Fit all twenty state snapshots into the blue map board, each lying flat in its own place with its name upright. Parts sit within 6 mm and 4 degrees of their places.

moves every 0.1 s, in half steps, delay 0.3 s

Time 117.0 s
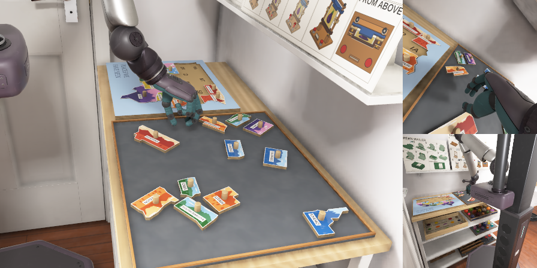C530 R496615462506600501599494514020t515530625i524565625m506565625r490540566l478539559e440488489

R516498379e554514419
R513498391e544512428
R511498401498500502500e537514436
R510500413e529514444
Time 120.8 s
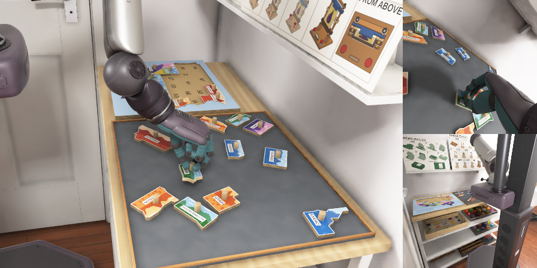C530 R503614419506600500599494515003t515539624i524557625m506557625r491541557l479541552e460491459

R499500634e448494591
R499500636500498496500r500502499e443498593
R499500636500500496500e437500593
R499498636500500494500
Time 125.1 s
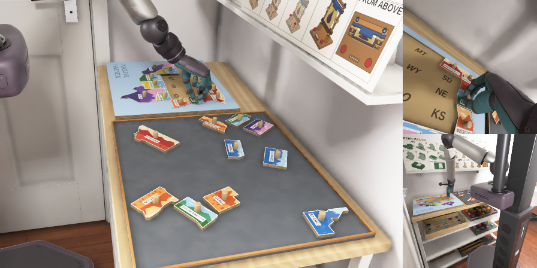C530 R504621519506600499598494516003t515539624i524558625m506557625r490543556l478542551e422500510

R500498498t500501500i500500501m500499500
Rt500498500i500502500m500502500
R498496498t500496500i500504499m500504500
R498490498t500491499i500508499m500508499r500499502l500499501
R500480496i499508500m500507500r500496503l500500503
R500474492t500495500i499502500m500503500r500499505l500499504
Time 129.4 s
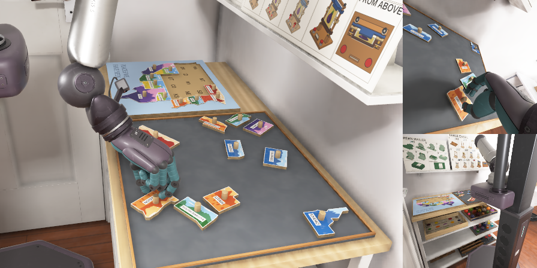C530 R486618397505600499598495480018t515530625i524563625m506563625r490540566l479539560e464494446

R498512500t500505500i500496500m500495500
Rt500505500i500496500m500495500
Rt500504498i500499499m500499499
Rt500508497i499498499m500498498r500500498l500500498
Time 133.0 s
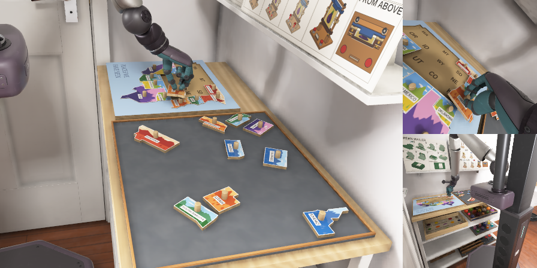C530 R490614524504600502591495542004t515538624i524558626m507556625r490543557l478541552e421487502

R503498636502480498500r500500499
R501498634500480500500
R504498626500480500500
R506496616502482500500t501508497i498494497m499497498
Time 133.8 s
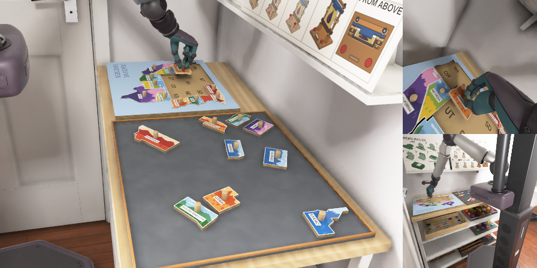C530 R492614570504600503578495562004t515538624i523558625m506556625r490542556l478541551e425499508

R501504558502492498500
R500510548500492498500l501500501
R500514534
R499516524500496500500
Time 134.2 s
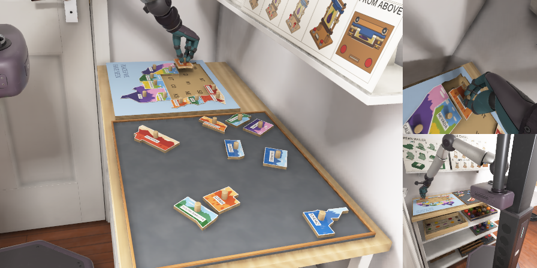C530 R492614584504600503574495567004t515538625i523558625m506556625r490543557l478541551e428506510

R501514512
R500508504
hold
R498500498
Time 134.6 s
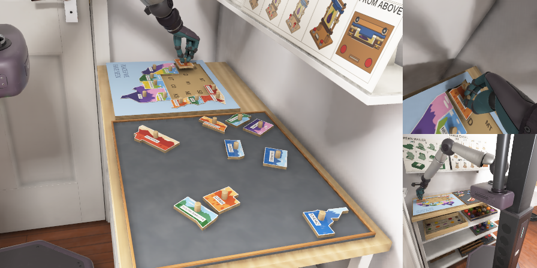C530 R492617589504600503572495569004t515538625i523558625m506556625r490543557l479541552e430511512

hold
hold
hold
hold
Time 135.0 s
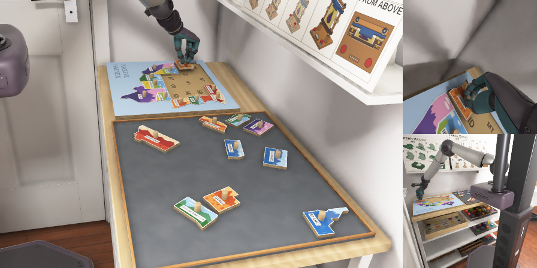C530 R492618589504600503572495569004t515538625i523558625m506556625r490543557l479541552e430512512

hold
R500496496
R500496494
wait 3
R500502498498504502500
R500506498496508502500
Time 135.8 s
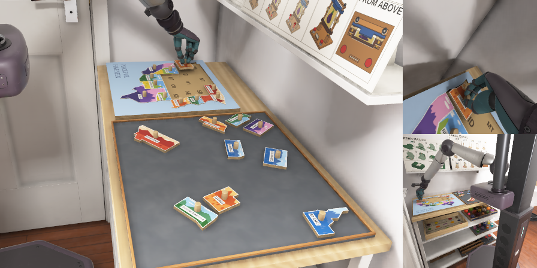C530 R492618589504600503572495569004t515538625i523558625m506556625r490543557l479541552e430512512

R500510498496508502500
R498512498
R496510498
R494508500
R492504502
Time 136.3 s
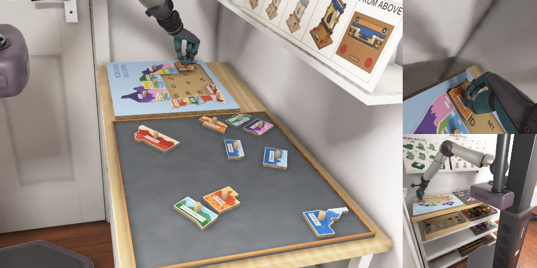C530 R492619589503600501575497567004t515538625i523558625m506556625r490543557l479541552e429514513

R494504502
hold
hold
Rt501508497i500495498m500498499
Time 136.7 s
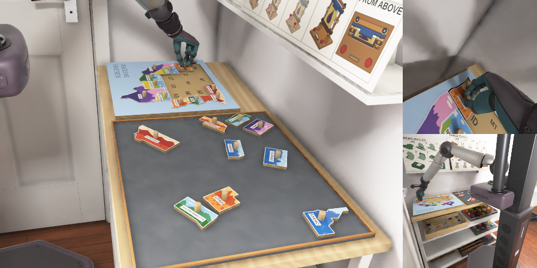C530 R492621589503600501575497566004t515538625i523558625m506556625r490543557l479541552e428515514

Rr500500499l500500499
Rt501509496i499494498m500497498
Rt501507498i499496499m500498499
R498498498t500502500i500499500m500499500
Rt500499500i500501500m500501500r500500501l500500501
Rt500497500i500503500m500504500
R498496498t500495500i500505500m500506500
R498486498t500492500i500508500m500508500r500500502l501499503
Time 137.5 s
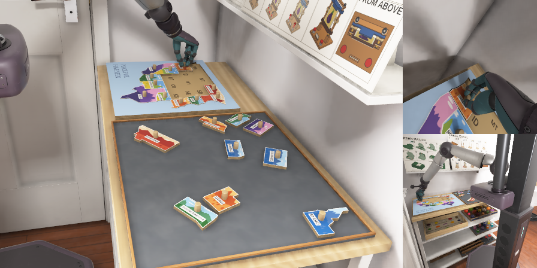C530 R492621590503600501575497566005t515537625i524558625m506556625r490543557l478541551e428515514

R498478496i500505500r500497504l500499503
R500472492t500497500i500501500m500503500r500497504l501498505
R501472486r500500502
R505474470r500500502l501499504
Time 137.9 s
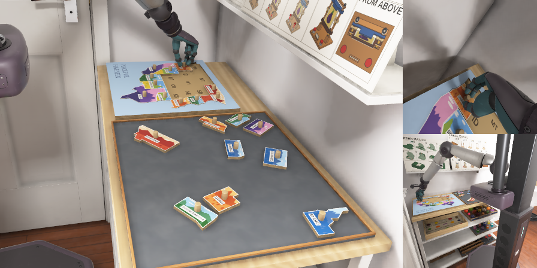C530 R491620590503600501575497566020t515530624i524566625m506564625r490542560l478540554e428514514

R508482450500502500500r500500502l500500502
R510490421500504500500r500500502
R515494399r500500502l500500501
R518496381502504500500r500500502
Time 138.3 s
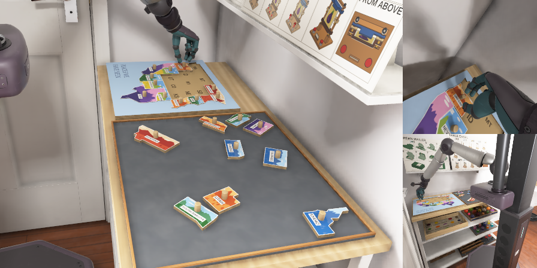C530 R492616586503600501575497566020t515529624i524564625m506565625r490540563l479539559e428508512

R520498371502504500500
R519498367500504500500r500500501
R519498365500504500500
R519498365500506500500
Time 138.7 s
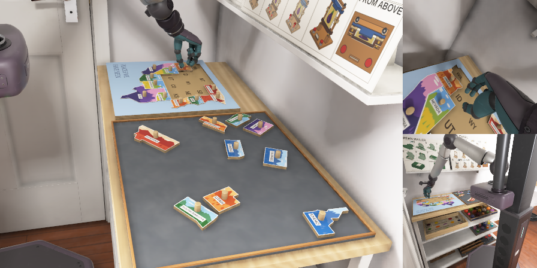C530 R495615567503600502577496564020t515529624i524564625m506565625r490540565l478539560e430499505

R519498365
R519498365500504500500e535468440
R519498365500504500500e539472438
R519498365500506500500e539476434
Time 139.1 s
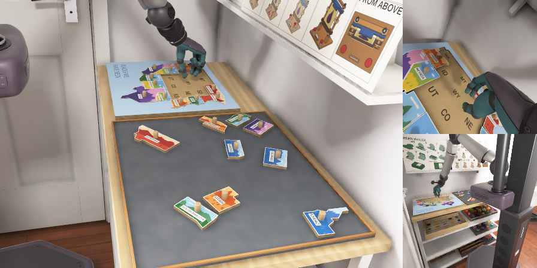C530 R499615543503600502578496562020t515529624i524564625m506565625r490540566l478539560e436491495

R519498365e542478428
R521500363500506500500
R521500365
R519500365500504500500
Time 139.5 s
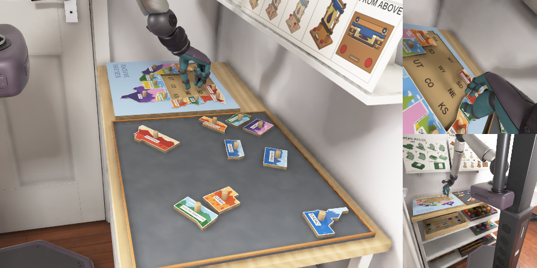C530 R502615520504600502580496559020t515529624i524564625m506565625r490540566l478539560e443486484

R519498365500504500500
R519498365500506500500
R519498365
R519500365500506500500
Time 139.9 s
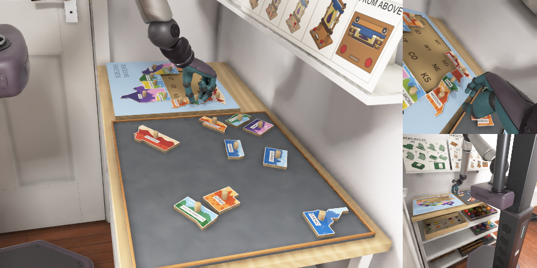C530 R506615496504600502582496557020t515529624i524564625m506565625r490540566l478539560e450484469

R519498365e523500407
R519498365502504500500e518502409
R521498365502504500500e514504409
R519500365500506500500e512506411
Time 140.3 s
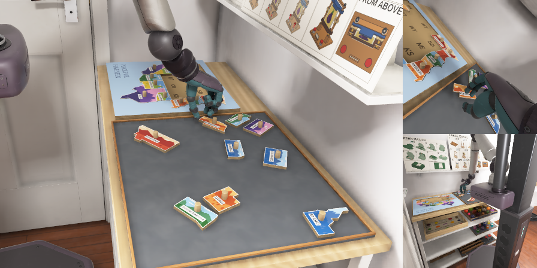C530 R510615473504600502583496555020t515529624i524564625m506565625r490540566l478539560e455483453

R519500365500506500500e508508416
R519500365500506500500
R519500367
R518498373500504500500
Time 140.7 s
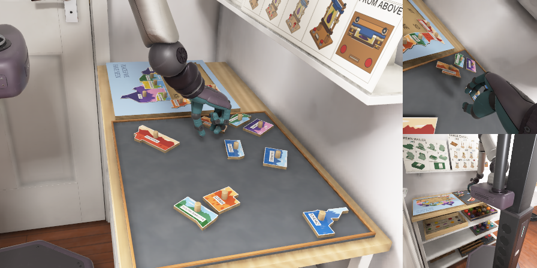C530 R513615449504600502585495552020t515529624i524564625m506565625r490540566l478539560e457483437

R516498381500504500500
R515498393500504500500
R513498405500504500500
R512498417
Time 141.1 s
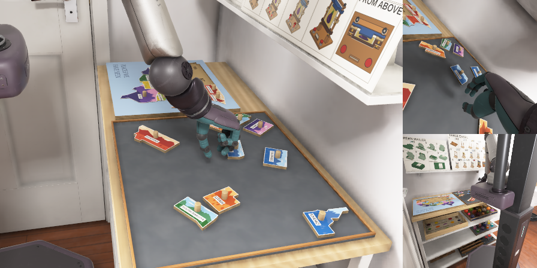C530 R517615426504600502586495550020t515529624i524564625m506565625r490540566l478539560e458486425

R508502427
R507504440500502498500
R506506452
R504508464500502500500
